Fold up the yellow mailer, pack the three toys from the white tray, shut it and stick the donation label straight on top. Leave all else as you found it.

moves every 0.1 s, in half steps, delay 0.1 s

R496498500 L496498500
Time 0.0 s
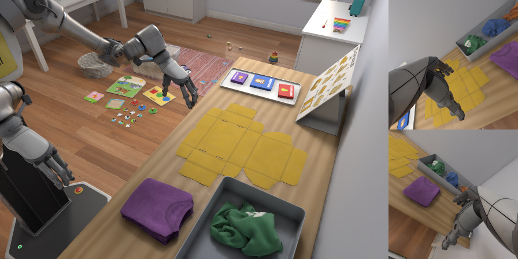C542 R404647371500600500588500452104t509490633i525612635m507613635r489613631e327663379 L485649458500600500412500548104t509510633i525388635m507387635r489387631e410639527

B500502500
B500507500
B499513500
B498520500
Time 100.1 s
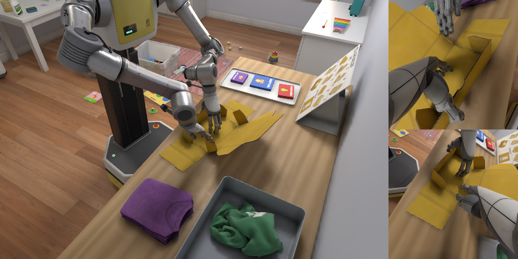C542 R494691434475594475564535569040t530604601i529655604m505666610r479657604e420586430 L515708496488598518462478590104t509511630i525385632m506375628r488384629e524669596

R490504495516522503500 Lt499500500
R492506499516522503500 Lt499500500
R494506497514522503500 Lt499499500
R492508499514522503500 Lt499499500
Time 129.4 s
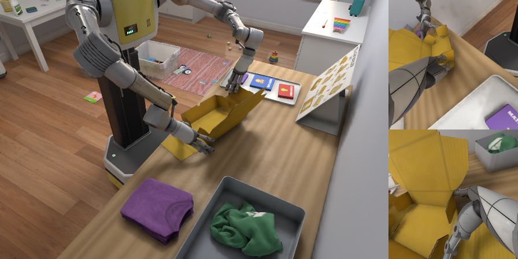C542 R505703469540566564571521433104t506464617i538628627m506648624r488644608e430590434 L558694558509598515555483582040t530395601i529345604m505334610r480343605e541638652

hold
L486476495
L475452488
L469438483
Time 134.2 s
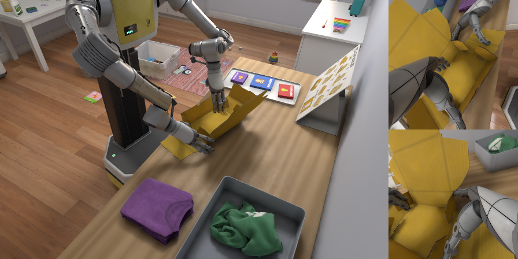C542 R505703469540566564571521433104t506464617i538628627m506648624r488644608e430590434 L519689513491596527469472591104t507527625i525368622m506367623r489367618e535660604

L498554502t499498502i500502500m500501499r500505504
L498554502t498488506i499507502m500503499r500503503
L500552502t499507498i500502502m500503502r500501501
L502548502t500505497i500501502m500503503r500502502
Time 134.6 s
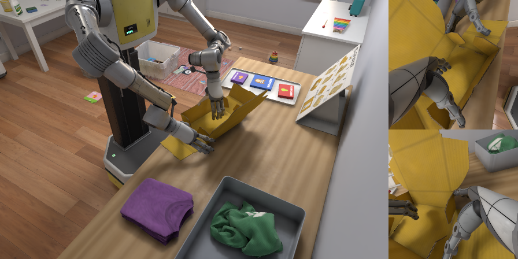C542 R505703469540566564571521433104t506464617i538628627m506648624r488644608e430590434 L519702513492596526469472591104t508517630i525378627m506375626r489375625e531664608

L504538498t500504496i500500501m500502503r500502501
L507526495t500500499i500501501m500501502
L507518491t499491504i500507503m500503501r500503502
L509518491t498478508i499515505m500506501r500504503
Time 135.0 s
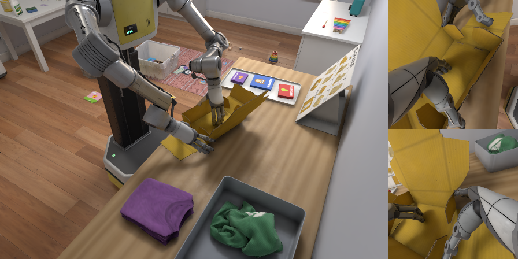C542 R505703469540566564571521433104t506464617i538629627m506648624r488644608e430590434 L520707512492596526469473591104t507523626i525378629m507379629r489377626e529666608

L511524491t498477508
L508524497t499482506i499508503m500502502r500503501
Lt498496501i499501501m500500501r500503501
L504522504t498496501
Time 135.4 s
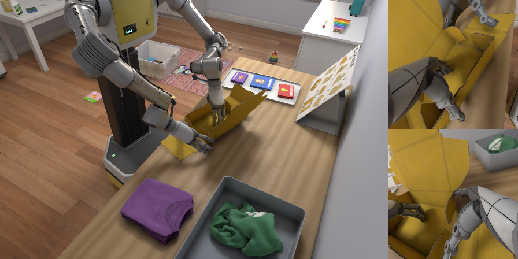C542 R505703469541566564571521433104t506464617i538629627m506648624r488644608e430590434 L521708509493597523469476592104t509512631i525388632m506384630r489381628e529666608

Lt498495501i499502501m500501501
R502498502 L503522506510500503500t500483503i499511505m500510505r500504502
R511492511505498507500 Lt500482503i499511505r500507502
R522486522511496513500 Lt500488502i499508503m500508504r500510502
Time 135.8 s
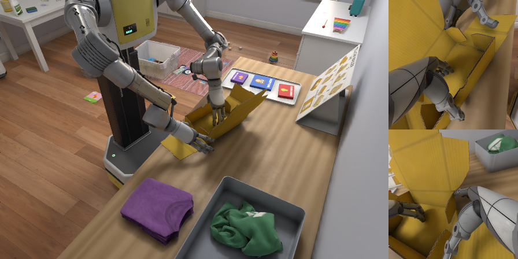C542 R505703470539565565571523433104t506464617i537629627m506648624r488644608e431590434 L522708509493598521469478592104t509508632i525391636m506386633r489386631e529666608

R523486532513500513500 Lt499495501i499505501m500506503r500508501
R517488536509504509500 Lt499499501i499502501
R510494545506508505500i503495503e542486524 Lt499501500i500501501m501505503
R504498547502510502500e561480538 Lt499501499i501500500m501504502
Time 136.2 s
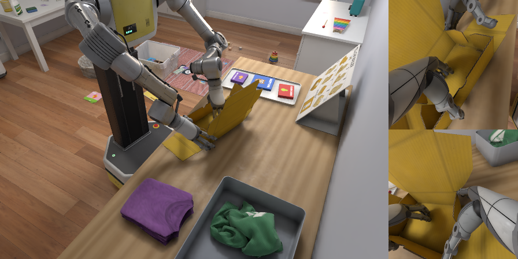C542 R508700475539563567565532431104t506464617i535635623m506648624r488644608e438585438 L523708509494598521468479592104t509511632i524393636m504386633r489394631e529666609

R500502546498510500500e574480549 Lt499500500
R501504538494508497500e577486555 Li501498499
R503508530492502495500i503490506e558498543 Lt500501500m502503502
R502510524490496495500e528512521
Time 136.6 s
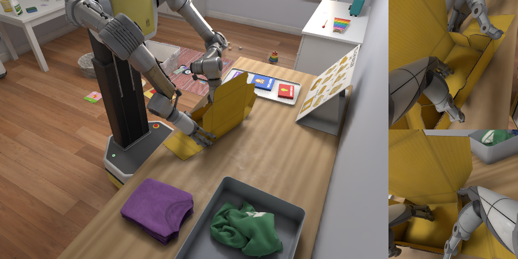C542 R508701479547564561558529424104t506464617i536638621m506648624r488644608e448583445 L523708509494598521468479592104t508514631i524393636m504388633r489394631e529666609

R500512520489492493500e513520509 Lt500499500m502502502
R500512518491492493500e513520509
R500510518492492495500e509516507
Re508514505 Lt500499500
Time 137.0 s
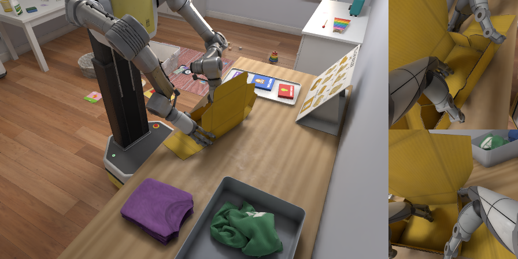C542 R508702480550565557559523422104t506461615i535639620m506648624r488644608e452585448 L523708509494598521468479592104t508514631i524394636m504388634r489394631e529667609

hold
hold
Li501496499
hold
R501510514496494496500
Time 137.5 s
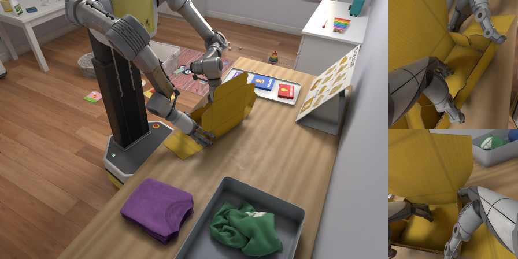C542 R507702480550565557559523422104t506460614i535639620m506648624r488644608e452584448 L523708509494598521468479592104t508514630i524394636m504388634r489394631e529666609

R501510512
R501508508494496497500
R501508506e517510514 L493520505
R501508508494496495500 L493504507
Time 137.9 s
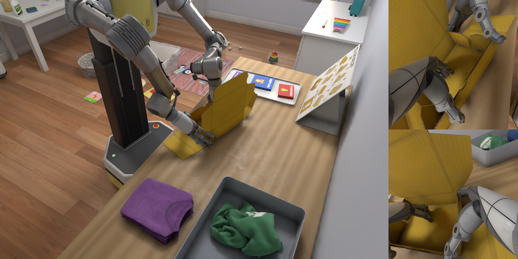C542 R508702480550565557558523422104t506460614i536638621m506648624r488644608e452584448 L523708509494598521468478592104t508514630i524394636m504388634r489394631e529666609

L491482509
R499508508 L495454514510504505500
Rt500504503 L505426516506506503500r500501500
Ri500492505 L512406523504510502500t500501500i500493497m500494498r500488497
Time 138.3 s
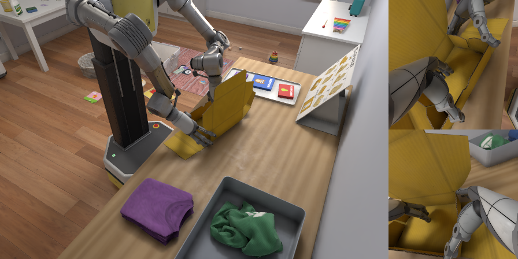C542 R508702480549565557559524423104t506460614i540635623m506648624r488644608e453584449 L522702511492597525470474592104t508513631i525390635m506389635r489394631e531664608

L522398528504514502500t499505498i500489495m500490495r500485495
Ri502497502 L535406537502522500500t499506496i500489494m500489494r500485495
Ri502496502 L544422544502528500500t499505497i500493496r500492496
Ri502495503 L546446544500528500500
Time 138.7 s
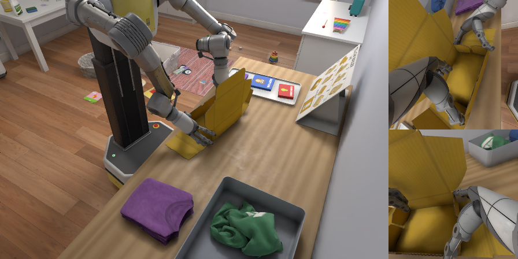C542 R508702480549565557559523423104t506460614i541630626m506648624r488644608e453584449 L528683518496596526481474595104t508518628i525380630m506379630r489379627e539655611

L543468540500526502500
L539478538500524502500
L539480538500524500500
L539482538500524500500
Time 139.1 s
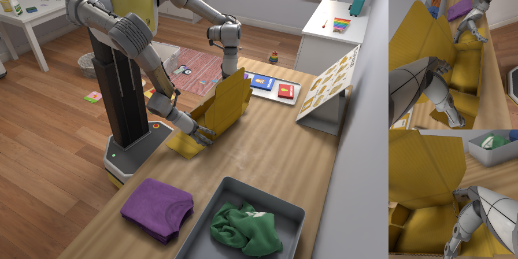C542 R508702480549566557559523423104t506460614i542629626m506648624r488644608e453584449 L538676527501597526502474597104t508520627i525378629m506377629r489377625e546644622

L539484536498522500500
L539486536498522500500
L541486538500524500500
L556488545500530500500
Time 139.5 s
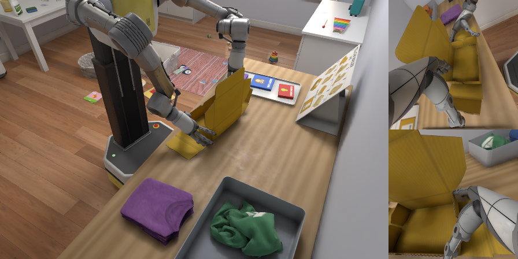C542 R508702480549566557559523423104t506460614i542629626m506648624r488644608e453584449 L545673534505597524517475595104t508520627i525378629m506377629r489377625e548640629

L571492555500534500500
L575502557500534502500
L575510555500530500500
L578514553500528500500
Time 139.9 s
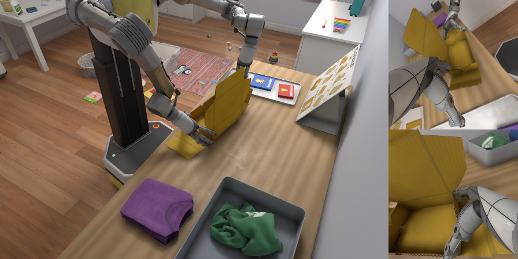C542 R508702480549566557559523423104t506460614i542629626m506648624r488644608e453584449 L560673545510597522539476589104t508520627i525378629m506377629r489377625e550631638

L576516553500528500500
L576516553502530500500
L576514553502530498500
L576514553500528498500
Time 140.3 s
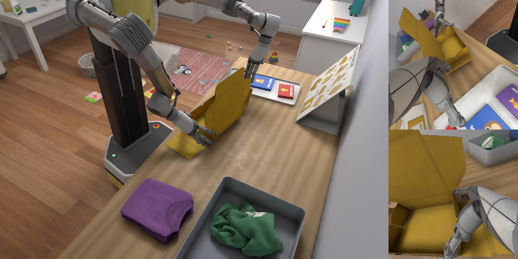C542 R508702480549566557559523423104t506460614i542629626m506648624r488644608e453584449 L579677558514597519559476577104t508520627i525378629m506377629r489377625e550626643

L570514548500526498500
L544508530502518498500
L515502509
hold
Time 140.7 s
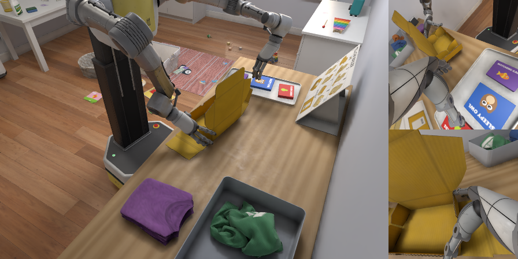C542 R508702480549566557559523423104t506460614i542629626m506648624r488644608e453584449 L589679565517597517569476569104t508520627i525378629m506377629r489377625e551624642

hold
L496498500
hold
Lt500496502i500498499
Lt503474508i501489494m500492500r499498500
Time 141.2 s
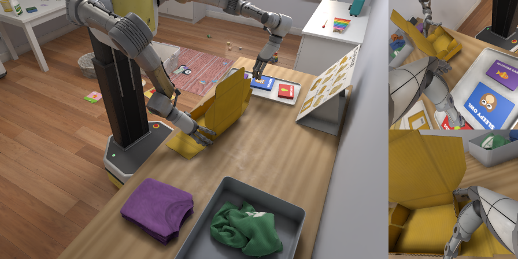C542 R508702480549566557559523423104t506460614i542629626m506648624r488644608e453584449 L589679565517597517569476569104t508520627i525378629m506377629r489377625e551624642

Lt510436508i502482490m500478496r498488496
Lt516405491i503475482m499469489r495481492
Lt518404470i503480484m499468483r494476487
Lt514434467i502487488m499478485r495482487
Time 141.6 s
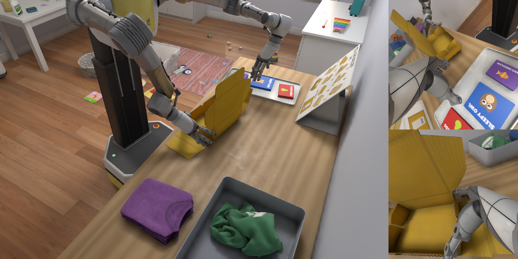C542 R508702480549566557559523423104t506460614i542629626m506648624r488644608e453584449 L589679565517597517568475569076t519446633i527356615m506351623r486362620e551624642

Lt507470479i501493492m499489491r497489491
Lt502491491r498493492
Lt502494494
L485510509498498500500
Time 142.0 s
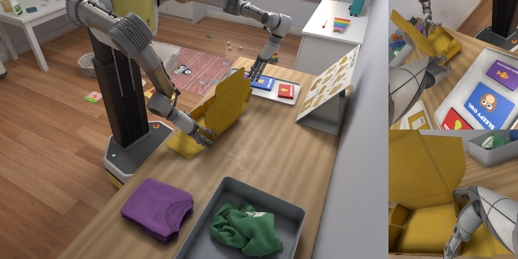C542 R508702480549566557559523423104t506460614i542629626m506648624r488644608e453584449 L589679564517597517568475569043t529400606i529346605m505335611r481346608e551624642

L461532527498494502500r500499499
L442548541498492502500
L436554547498492502500
L436552543498492502500
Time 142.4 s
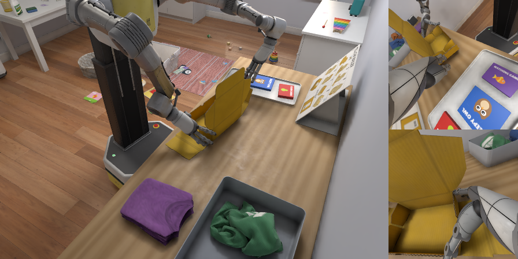C542 R508702481549566557559523423104t506460614i542629626m506648624r488644608e453584449 L581686570516597517566477572039t530395601i529345604m505335610r481344605e546627653

L441546535498494502500
L446532515498496504500
L455514490
L461494468
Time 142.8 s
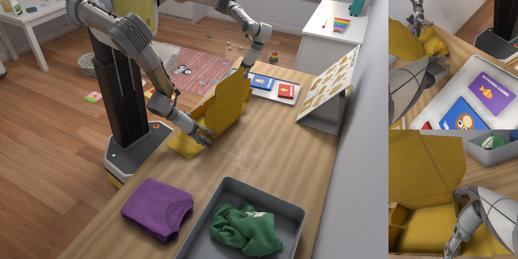C542 R508702481549566557559523423104t506460614i542629626m506648624r488644608e453584449 L570694576514598516563479575039t530395601i529345604m505335610r481344605e541629660

L465478461500500500500
L467470459
L466468457
L466472455
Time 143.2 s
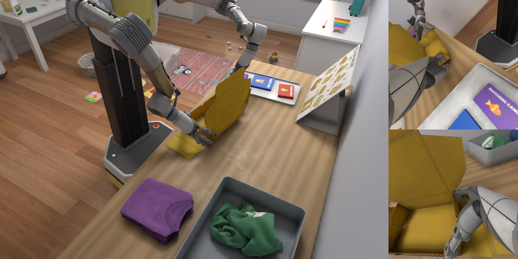C542 R508702480549566557559523423104t506460614i542629626m506648624r488644608e453584449 L562691568514598516563479575039t530395601i529345604m505335611r481344605e542631656

L466480453498500502500m500499499
L464490453496500504500
L462498452493500505500
L464508455491500507500
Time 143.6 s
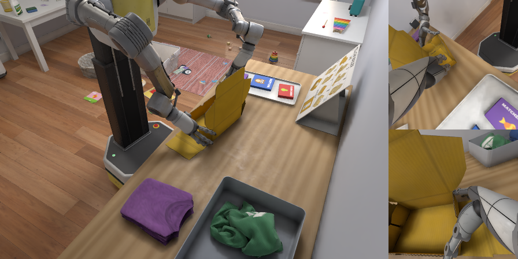C542 R508702480549566557559523423104t506460614i542629626m506648624r488644608e453584449 L556687559513598515563481575039t530395601i529345604m505335611r481344605e544633652

L467516459489500509500
L471520463489500509500m500499499e488540481
L473522467489500509500
L478520476491500507500m500499499
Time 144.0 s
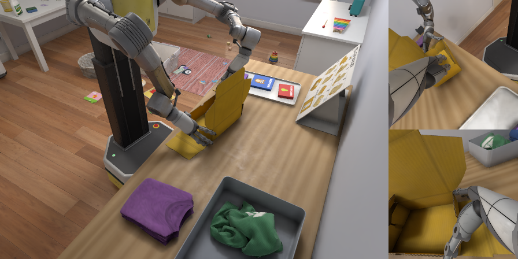C542 R508702480549566557559523423104t506460614i542629626m506648624r488644608e453584449 L549690550507599508564490576039t530395601i529345604m505334610r481344605e543639647

L489510487
L496502496498500500500
hold
hold
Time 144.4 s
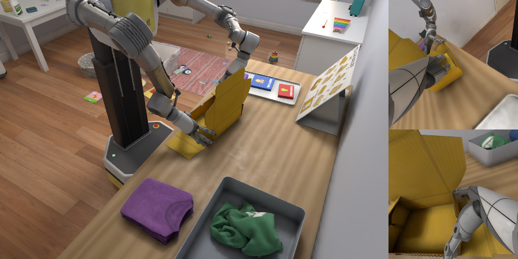C542 R508702480549566557559523423104t506460614i542629626m506648624r488644608e453584449 L547693547503600504564495577040t530395601i529345604m505333609r481344605e541643646

Li501499500
Lt499504504i503499499
Lt499505505i505498498m500499498r498499499
Lt496514513i507498497m501498497r496497497
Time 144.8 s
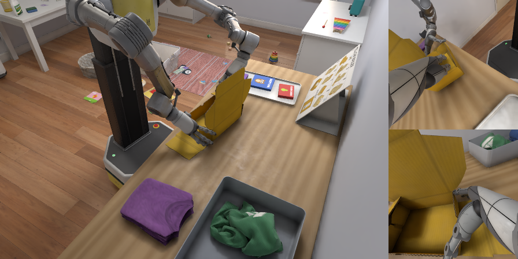C542 R508702480549566557559523423104t506460614i542629626m506648624r488644608e453584449 L547693547503600503564496577041t530396602i530344604m505333609r481344605e541643646

Lm501497497r495497496
Lt498510509r496498497
Lt499505504
Lm500500499
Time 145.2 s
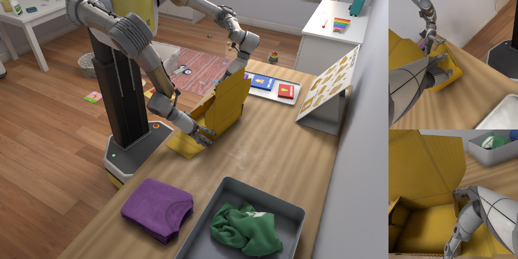C542 R508702480549566557559523423104t506460614i542629626m506648624r488644608e453584449 L547693547503600503564495577057t527410615i537342601m506331606r476342604e541643646

hold
L501508490498506502500i500503504m500503504r500501501
L509526471491516507500i500505506m500507509r500503503
L508536461491520509500m500508510
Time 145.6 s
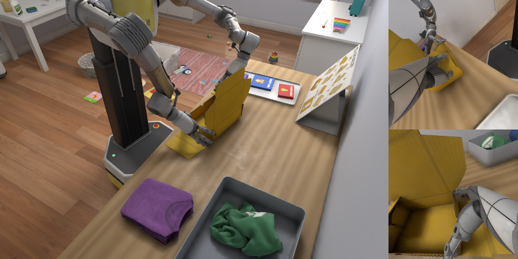C542 R508702481549566557559523423104t506460614i542629626m506648624r488644608e453584449 L547694545502600502567498575058t526411616i537344603m506332607r476344606e541645643

L499532466493514505500i500504504m499505506
L490524475498506502500i499505505m499505506r500499499
L485518483i499505505m499505505r500499498
L487514487i499506506m499499498
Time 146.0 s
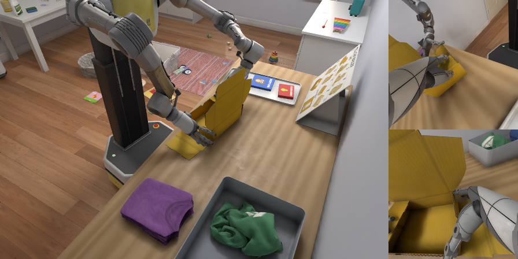C542 R508702480549566558559524423104t506460614i542629626m506648624r488644608e453584449 L547701538497600497573504568052t526411616i536350610m507337614r476348611e541648636

L495512492502500496500i499506506m499496495r500500499
L501510494505500494500i500501501
L504510496i499500500r500498498
L502508496504498496500i499500499r500498497
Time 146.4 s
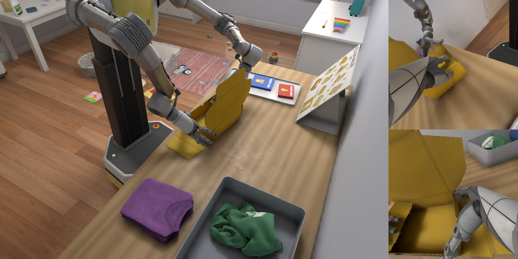C542 R508702480549566557559524423104t506460614i542629626m506648624r488644608e453584449 L546703537499600498573502568053t526412616i537352612m506335611r476351614e541649634

Li499500500
Lr499494492
L500500500500500498500t500499499i499504504m500503504r499496495
Lt501497497i498508508m500508509r500501500
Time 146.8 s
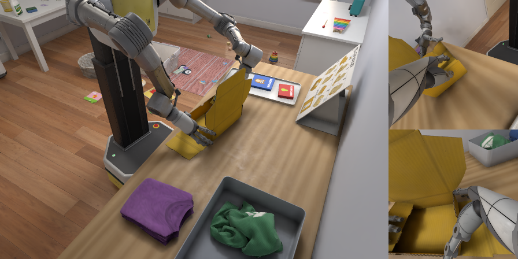C542 R508702480549566558559524423104t506460614i542629626m506648624r488644608e453584449 L547704537499600499573501568053t526412616i536351610m506334610r477351613e541649634

Li498514511m500514513r501507506
Lt501496496i497514511m500513511r501507506
Lt501495495i498514510m500514510r501506504
Lt501495495i497516510m500518511r501506503
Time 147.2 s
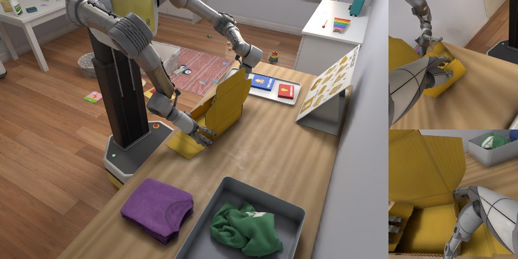C542 R508702480549566557559524423104t506460614i542629626m506648624r488644608e453584449 L547704537499600499573501568041t527411615i535360618m506349624r478360621e541649634

Lt501494494i498516509m500519511r501505502
Li498515508m500520509r500505501
Lt502494494i498516507m500520507r500504500
Li497516506m500519505r501506501
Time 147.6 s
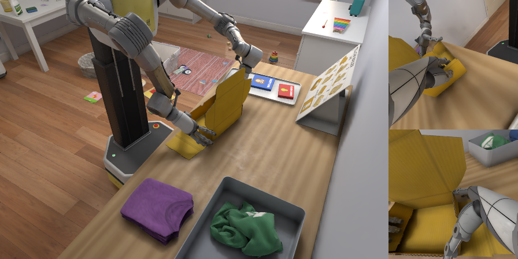C542 R508702480549566557559523423104t506460614i542629626m506648624r488644608e453584449 L547704537500600499573501568024t527410614i534372626m506368635r479368627e541649634

Li497516505m500519504r502515505
Li497517505m500518504r502518506
L500498500i497517504m500519503r502518506
Li497518504m500518503r502518504
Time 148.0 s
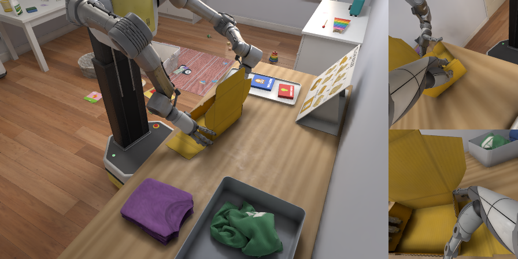C542 R508702480549566557559523423104t506460614i542629626m506648624r488644608e453584449 L546704536500600499573501568014t527411615i533381629m506380639r481385632e541649634

Li497518504m500517502r502517503
Lt502493493i497519504m500517502r502516502
Lt502493493i497519503m500517502r502516502
L504500502t502493493i497519503m501517502r502516502
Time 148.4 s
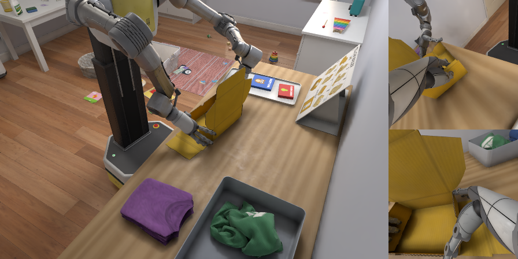C542 R508702481549566557559523423104t506460614i543629626m506648624r488644608e453584449 L546704536499600499574501568013t526413616i532385630m505385640r481390634e541649634

Lt502492492i497519503
Lt502491492i497520503r503515501
Li497520503
Li497520503r503515501
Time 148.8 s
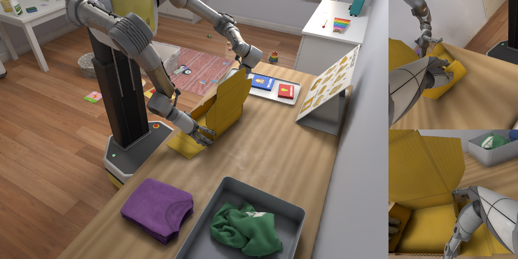C542 R508702481549566557559523423104t506460614i543629626m506648624r488644608e453584449 L546704536499600499574502567012t526415617i531387631m505387640r481393634e541649634

Li497520502
hold
Li498520502r502514501
Li498520502m501513501
hold
Li497521502r503513501
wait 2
L506498505m501512502
L506494505i498521502
hold
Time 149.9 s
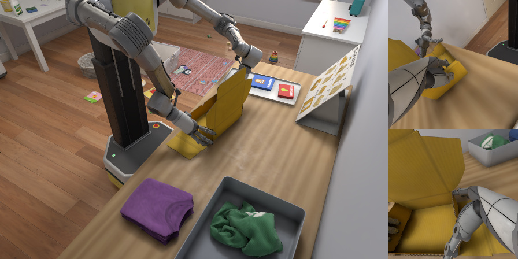C542 R508702481549566557559523422104t506460614i543629626m506648624r488644608e453584449 L546704536499600499574502567011t526415618i531388631m506388641r481394634e541649634

L504498502
Lr502512501
R496508500 Lm500511501
L504498502
L504496502
L504494502i497523502m501510501r502514501
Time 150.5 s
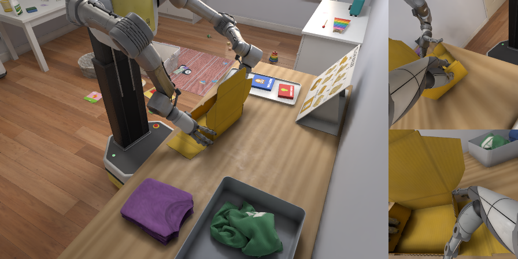C542 R508702481549566557559523422104t506460614i543629626m506648624r488644608e454584449 L546703536499600499574501568011t526416618i531388631m505388641r482394634e541649634

L504494502
hold
hold
hold
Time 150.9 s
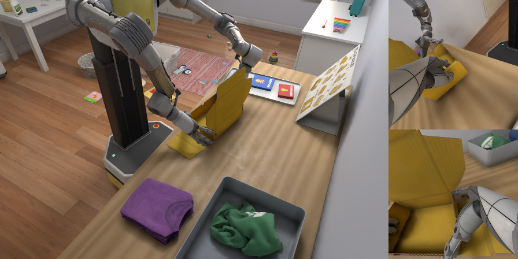C542 R508702481549566557559523422104t506460614i543629626m506648624r488644608e453584449 L546703536499600499574501567011t526416618i531389631m506389641r482394634e541649634

L506502505496498502500
L506504505492496505500
L506506505489496509500
L506506505487498509500m500509501
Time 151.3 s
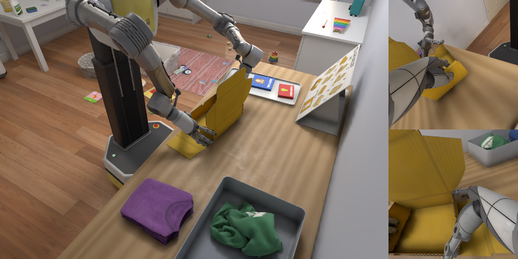C542 R508702481549566557559523422104t506460614i543629626m506648624r488644608e453584449 L546703536495600494573508568010t526415618i531389631m506390641r482395634e540650635

L506506505487498509500i498523502m500509501
L506506503487498509500r502513501
L506506503487498511500
L504506504489498509500
